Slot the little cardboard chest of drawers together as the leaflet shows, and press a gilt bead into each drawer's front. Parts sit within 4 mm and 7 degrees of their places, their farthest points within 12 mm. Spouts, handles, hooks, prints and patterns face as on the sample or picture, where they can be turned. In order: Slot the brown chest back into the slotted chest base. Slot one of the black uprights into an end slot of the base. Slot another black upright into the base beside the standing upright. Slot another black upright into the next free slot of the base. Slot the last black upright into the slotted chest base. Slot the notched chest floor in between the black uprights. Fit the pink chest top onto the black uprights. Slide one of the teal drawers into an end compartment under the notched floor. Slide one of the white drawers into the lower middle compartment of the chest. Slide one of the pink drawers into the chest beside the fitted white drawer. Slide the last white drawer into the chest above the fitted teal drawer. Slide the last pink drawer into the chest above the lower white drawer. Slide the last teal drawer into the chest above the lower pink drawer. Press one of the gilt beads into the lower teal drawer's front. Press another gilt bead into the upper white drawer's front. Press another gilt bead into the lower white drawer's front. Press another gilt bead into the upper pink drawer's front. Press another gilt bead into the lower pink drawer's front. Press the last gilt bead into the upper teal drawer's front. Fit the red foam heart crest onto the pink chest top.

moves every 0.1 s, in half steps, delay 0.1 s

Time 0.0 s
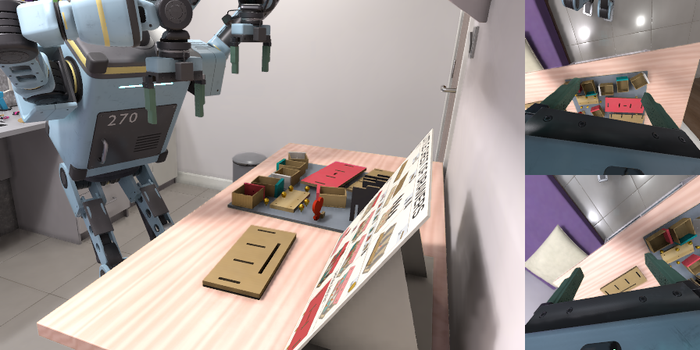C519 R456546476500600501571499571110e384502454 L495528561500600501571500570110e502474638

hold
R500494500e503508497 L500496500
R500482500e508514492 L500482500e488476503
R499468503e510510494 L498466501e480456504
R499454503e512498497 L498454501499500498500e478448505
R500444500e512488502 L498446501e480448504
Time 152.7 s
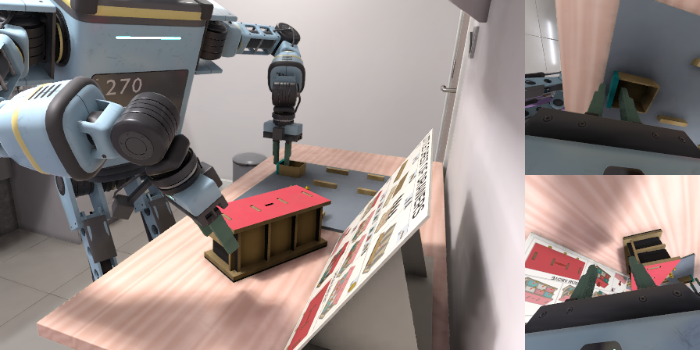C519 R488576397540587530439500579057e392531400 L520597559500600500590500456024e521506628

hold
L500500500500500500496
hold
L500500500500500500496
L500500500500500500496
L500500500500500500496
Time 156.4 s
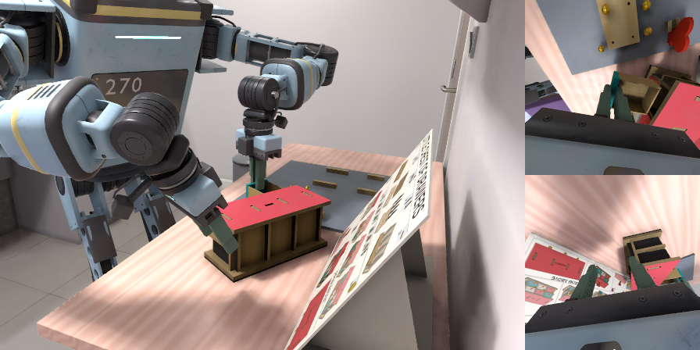C519 R488576396540587530439500579057e392531400 L501585476500600500559500419007e542519541

hold
hold
hold
L505500491
L512500482
L517500478
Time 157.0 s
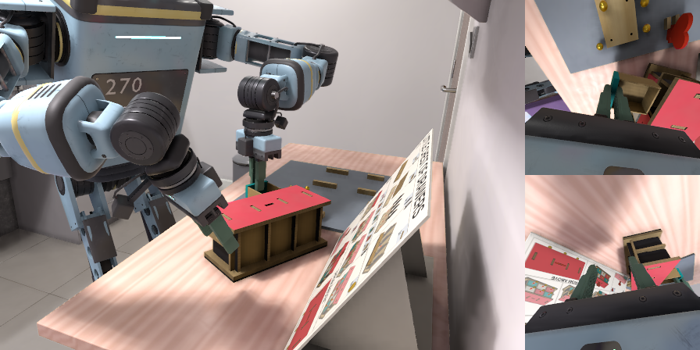C519 R488576397540587530439500579057e392531400 L501585475500600500559500419007e541519540

L518500476
L521500470
L525500466
L525500466
L519500473
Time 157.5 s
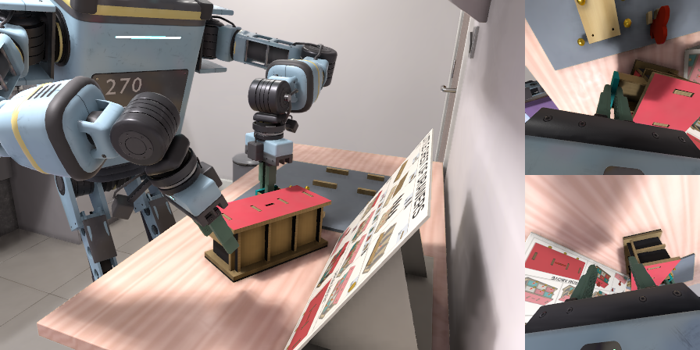C519 R488576397540587530439500579057e392531400 L507585467500600500559500419007e540519537

L511500485
hold
hold
hold
L498500501500500500510
L499498503500500500508
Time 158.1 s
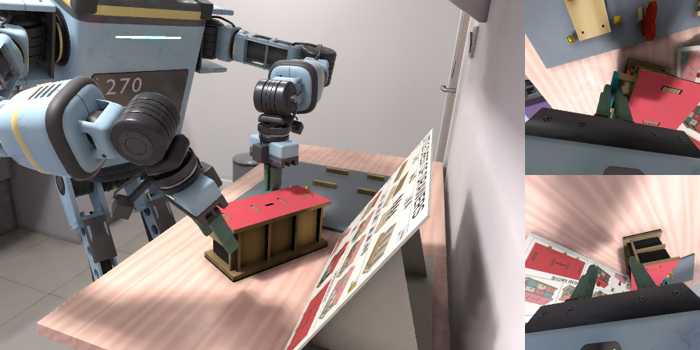C519 R488576397540587530439500579057e392531400 L509585464500600500559500419007e539519535

L497484503
L496470506497500499500
L489478515488500492500e513482521
L482494526481500484500
L481508529476500482500
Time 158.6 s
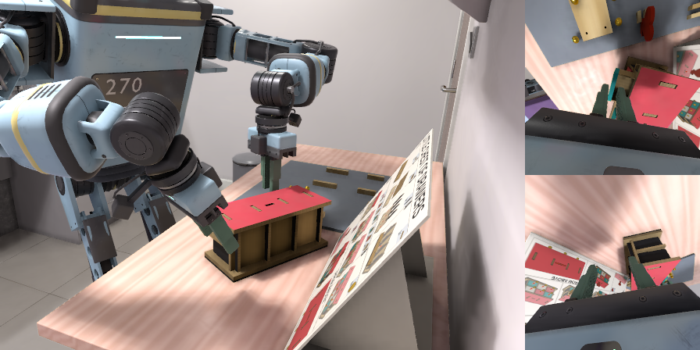C519 R488576396540587531439500579057e392531400 L508581466503600496559495419015e540517537

L487516520473502481500
L494526511473502481500
L500530500474500482500
L510524483479500485500
L519518471485500489500
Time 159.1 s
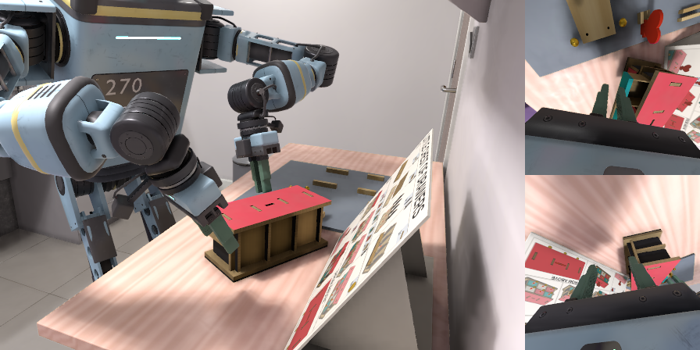C519 R488576397540587530439500579057e392531400 L505586470520594472555466424015e542520544

L524508467
L521504472497500499500
L517500478
L512500482
L508500488
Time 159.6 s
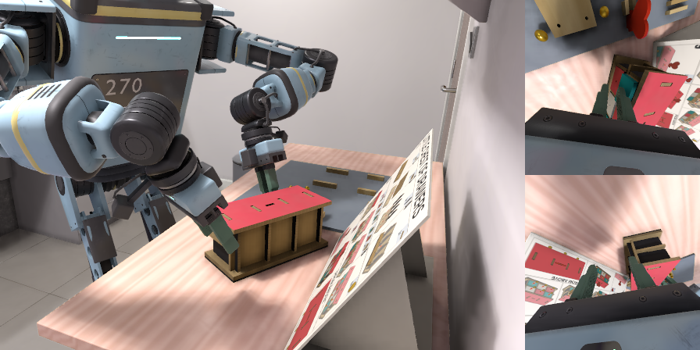C519 R488576396540587530439500579057e392531400 L510588463524591466554458427015e542522543

hold
hold
hold
R505498517496500506500 L490490513e503488503
R510496537490500513500 L482480526500502500500
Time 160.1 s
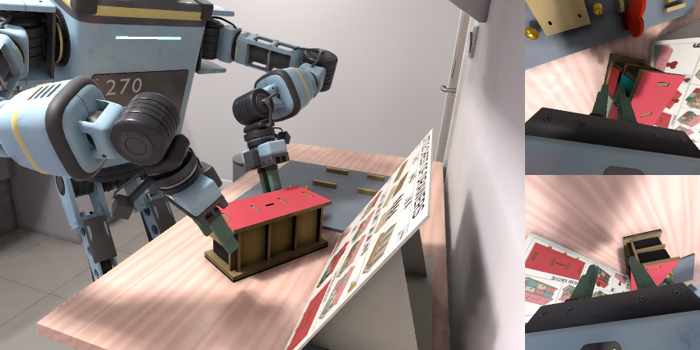C519 R488576397539587530439500580057e392531400 L511588462524591466554458427015e541522542

R516492556483500522500 L486468531500510504500
R518490568479502528500 L495464530503522512508
R520488574477502528500 L510478526506538521500
R518492573478502530500 L522500524507550528500
R519498570479502530500 L528512523507554529500
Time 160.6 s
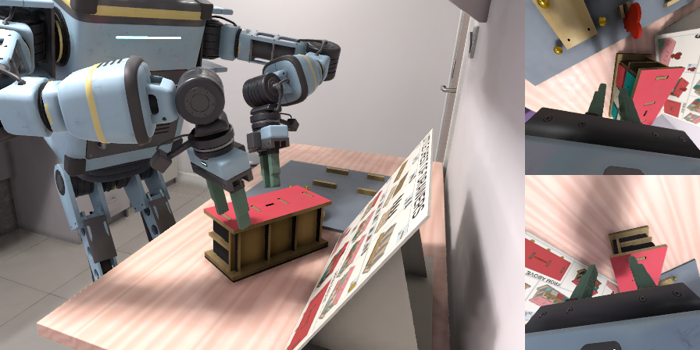C519 R492574413519597514440500580057e404526402 L510581469507593465541465416023e545516552

R518504568481500527500 L528512523509554529500
R513514551485500521500 L529512525514554529500
R507522529490500513500 L530514527517554528500
R503518512 L531516531519554527500
L530518533522554528500
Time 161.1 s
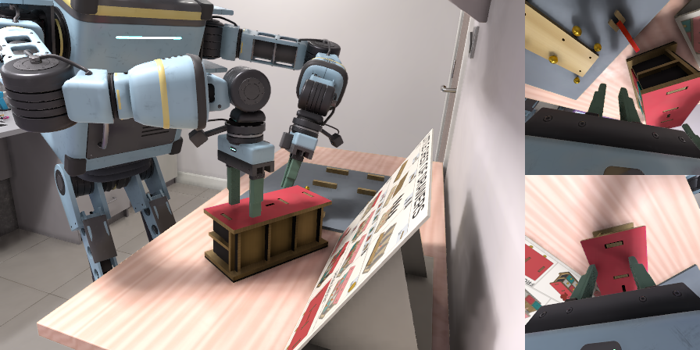C519 R496577427501600500440500580057e421523410 L518585476468593483502483402023e546516561

L530516533523554525500
L530518533523550521500
L527520526521538515500
L519520516514526509500e487506456
L508514510
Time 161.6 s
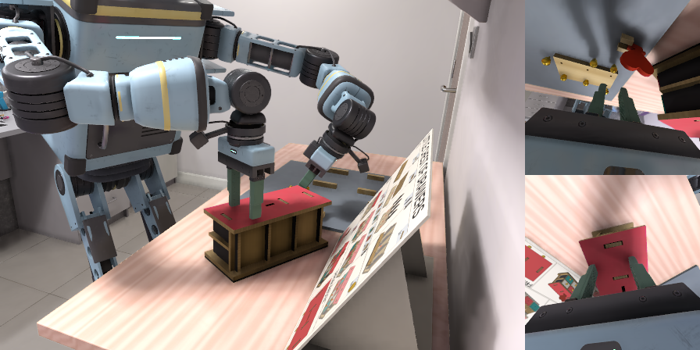C519 R496577427501600500440500580057e421523410 L526590484450584519463498407023e543521548

L503504503502504499500
hold
hold
L502518499
L502534499
